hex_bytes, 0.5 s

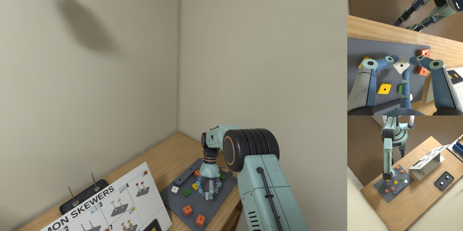R 163 665 478, -3 88 -48, -90 -23 -38, 31, tips 0 -26 146, 17 10 144, -20 14 146. Base. Camera 738, 0 47 88, 100 0 0

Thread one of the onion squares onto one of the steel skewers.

5E5B2E5337CA60BB54E3E8008008008008008008027EA7FC800800800
